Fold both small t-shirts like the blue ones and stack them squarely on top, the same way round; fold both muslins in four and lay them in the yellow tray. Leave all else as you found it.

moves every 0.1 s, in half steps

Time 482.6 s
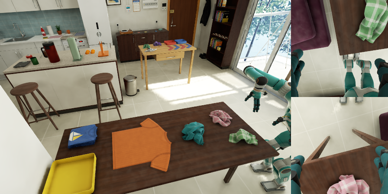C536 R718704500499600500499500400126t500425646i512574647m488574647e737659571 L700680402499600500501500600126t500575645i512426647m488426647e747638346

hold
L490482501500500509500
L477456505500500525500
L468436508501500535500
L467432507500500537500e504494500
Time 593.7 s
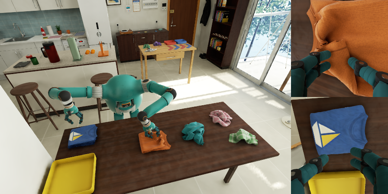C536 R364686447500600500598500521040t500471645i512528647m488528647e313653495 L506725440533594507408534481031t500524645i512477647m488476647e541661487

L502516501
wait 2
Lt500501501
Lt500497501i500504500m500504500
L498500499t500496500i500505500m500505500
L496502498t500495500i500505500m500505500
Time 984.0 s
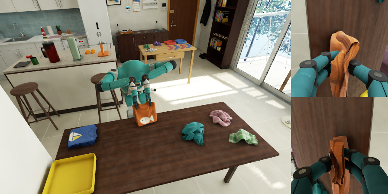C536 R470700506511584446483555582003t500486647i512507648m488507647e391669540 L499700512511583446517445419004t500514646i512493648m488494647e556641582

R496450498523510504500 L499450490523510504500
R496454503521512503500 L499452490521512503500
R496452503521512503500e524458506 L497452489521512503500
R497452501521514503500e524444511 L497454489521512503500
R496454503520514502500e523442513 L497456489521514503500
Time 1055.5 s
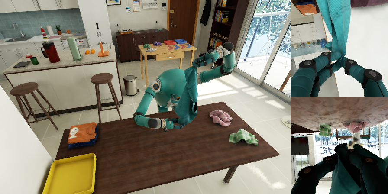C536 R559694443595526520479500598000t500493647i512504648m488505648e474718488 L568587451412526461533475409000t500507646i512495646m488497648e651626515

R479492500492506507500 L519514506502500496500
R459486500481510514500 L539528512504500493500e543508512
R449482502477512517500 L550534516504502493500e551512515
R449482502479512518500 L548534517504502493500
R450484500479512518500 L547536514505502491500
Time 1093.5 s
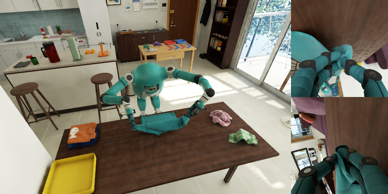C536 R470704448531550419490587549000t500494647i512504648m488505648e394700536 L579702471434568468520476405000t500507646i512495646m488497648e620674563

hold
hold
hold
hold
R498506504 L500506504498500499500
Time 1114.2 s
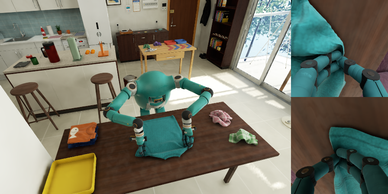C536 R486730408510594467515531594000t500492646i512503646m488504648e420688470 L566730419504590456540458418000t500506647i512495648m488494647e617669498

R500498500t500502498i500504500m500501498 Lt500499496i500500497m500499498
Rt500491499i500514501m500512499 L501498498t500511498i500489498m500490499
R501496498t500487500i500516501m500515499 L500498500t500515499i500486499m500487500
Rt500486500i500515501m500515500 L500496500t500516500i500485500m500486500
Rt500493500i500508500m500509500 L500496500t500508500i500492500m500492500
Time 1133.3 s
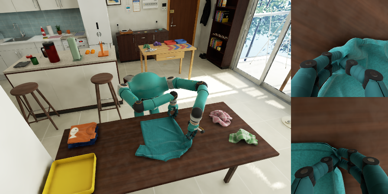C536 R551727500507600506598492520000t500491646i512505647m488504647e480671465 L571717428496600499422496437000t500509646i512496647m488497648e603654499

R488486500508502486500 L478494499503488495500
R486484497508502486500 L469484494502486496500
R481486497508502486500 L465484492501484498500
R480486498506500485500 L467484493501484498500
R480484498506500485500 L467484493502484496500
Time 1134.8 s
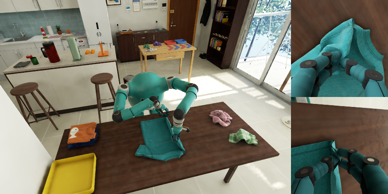C536 R535721497550585520584448512000t500491646i512505647m488504647e441685455 L543713422500600500457500410000t500509646i512496647m488496648e582652487

R475512495502502483500 L463520489500484500500
R475512495502502483500 L462518490500486500500
R477512496504502484500 L464518491500486500500
R481512497503502486500 L469522490500486500500
R488514498502500488500 L475526488502488501500
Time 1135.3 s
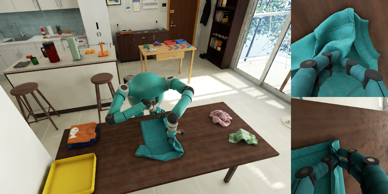C536 R529724496562576521576436509000t500491646i512505647m488504647e426693457 L534719419500600501469501405000t500509646i512496647m488496648e573655484

R489516499502500488500 L478526490504492502500
R489516499502502488500 L478526490504492500500
R488516498502502488500 L476526489504490500500
R489516499504502489500 L478524490504492500500
R494510499 L487514495502496501500
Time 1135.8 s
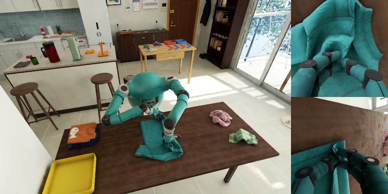C536 R527728495570568522569427506000t500491646i512505647m488504647e416700461 L528725417499600505477505403000t500509646i512496647m488496648e564661481

R498504499499500497500 L496506498500498500500
hold
L500500500
hold
hold
R500502500 L497504501
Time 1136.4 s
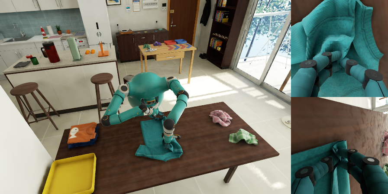C536 R527728495570568522568427507000t500491646i512504647m488504647e415701461 L528726417499600505477505403000t500509646i512496647m488496648e564662480

R500504500 L493508501
R498504499 L490510501
R497504501 L493508501
L496506500
R500502500
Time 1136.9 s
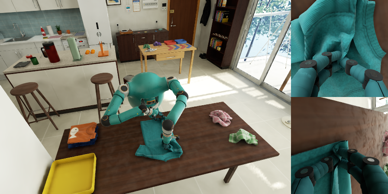C536 R526729495570568522568427507000t500491646i512504647m488504647e415701462 L526728417499600505477505403000t500509646i512496647m488496648e563663480

L500500500
hold
hold
Rt500511495 L500498500
R500498500t500506496i500497497m500497497 Lt500493496i500503498m500505497
R500496500t500496498i500507499m500508499e501490498 L500498500t500504498i500492499m500493498
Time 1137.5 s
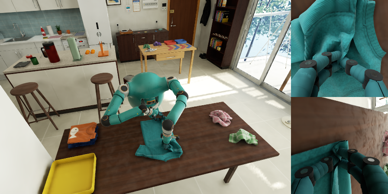C536 R526729495570568522568427507000t500491645i512505646m488504646e415701462 L526727417499600505477505403000t500509646i512495647m488496647e563663480

R500496500t500489500i500515500m500515500 L500498500t500512499i500485500m500485499
Rt500488501i500515501m500516501 L500498500t500513500i500484500m500483499
R500498500 L500498500
R500496500i500505500m500505500 Li500495500m500494500
R500496500 L500498500t500501500
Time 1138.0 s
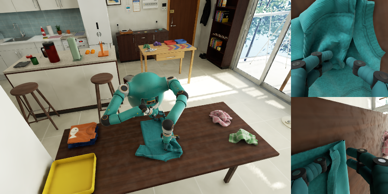C536 R526728495570568522568427507024t500479646i512520647m488520647e415700461 L526727417499600505477505403025t500521645i512480646m488480646e563663480

R498496499 L500498500
L500496500
hold
hold
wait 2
R491494500500500504500 L500492500
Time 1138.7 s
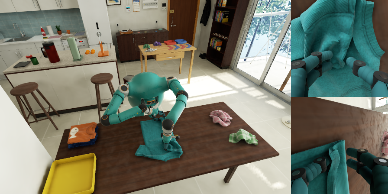C536 R526727495570568522568427507025t500479646i512520646m488520646e414699461 L526726417499600505477504403025t500521645i512480646m488479646e563662480

R481490497499500506500 L499480502
R478488495499498506500 L499474502
R477488496500498509500 L497476501
R478488495498500508500 L498476499
R478486495498500508500 L499476502
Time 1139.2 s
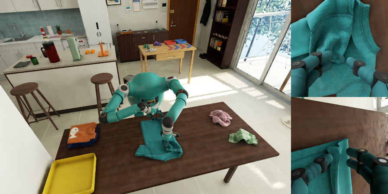C536 R520725494565573521573432508025t500478646i512520646m488520646e411694461 L526720417499600505477504403025t500521645i512480646m488479646e562659481

R471474491495498518500 L502472517494504499500e527462513
R465460490492496527500 L505468532488506498500
R463454489489496533500 L508464543484506496500
R461454488489498533500 L506466542484508496500
R461454488489498533500 L506466540484508496500
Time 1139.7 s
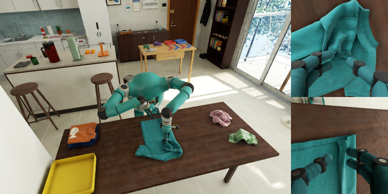C536 R511715491546587516586451514025t500478646i512520646m488520646e414678459 L527712425502600494472494404025t500521645i512480646m488479646e574647487

R463458489490498531500 L504468539486508497500
R478474495493498521500 L504480525491504500500
R492492498
hold
L498500499
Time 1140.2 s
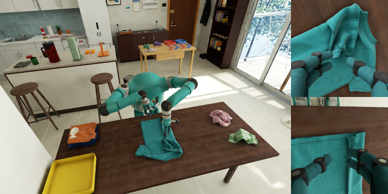C536 R505710489533594511592466518025t500478646i512520646m488520646e417670458 L528708430503599486469488406025t500521645i512480646m488479646e580642491

hold
hold
hold
R503502499
hold
hold
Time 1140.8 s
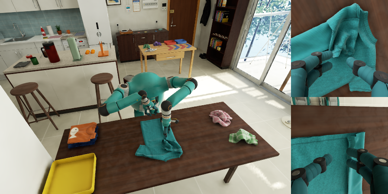C536 R505710489532594512592466518025t500478646i512520646m488520646e418670458 L528707430503599486469488406025t500521645i512480646m488479646e580642491

hold
R489498499498500504500 L501508498504514497500t500506500i500494500m500495500
R477496496496500507500 L499516497509528496500
R473496494495500509500 L497520496509534496500
R473496494497500510500 L497518496509534496500
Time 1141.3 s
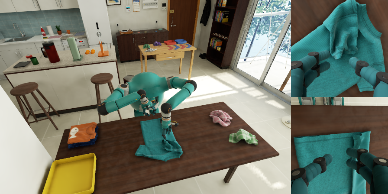C536 R501710489528596509594471519025t500478646i512520646m488520646e416669459 L528711430503600491451494413035t500527645i512474646m488475646e578645489

R473498494497500510500 L500518496509534496500
R473498494495500509500 L500518496509532496500
R473498494495500509500 L497520496509532496500
R475496495495500509500e487482507 L497518496509534496500
R474496497495498509500 L500518496509534496500
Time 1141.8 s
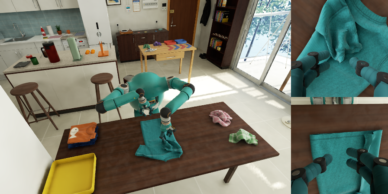C536 R494709487520598505596479520025t500478646i512520646m488520646e413666460 L527716429506600499426504433036t500527645i512474646m488475646e574650486

R475498495496500507500 L500518496508530498500
R484500496497500505500 L499524497505518498500
L500528500
L502530501
L502530501
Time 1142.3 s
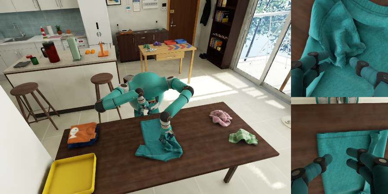C536 R491709486517599503596483520025t500478646i512520646m488520646e411664461 L528722429507600502419506441036t500527645i512474646m488475646e573654484

L500530500500500500500
L500528500
L500518500
hold
hold
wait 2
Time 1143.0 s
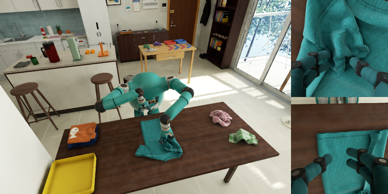C536 R491709486517599503596483520025t500478646i512520646m488520646e411664461 L528727429507600502419506441036t500527645i512474646m488475646e573657483

Lt500495500i500505500m500504500
hold
Lt500495500
Lt500495500i500505500m500504500
Lt500495500i500504500m500504500
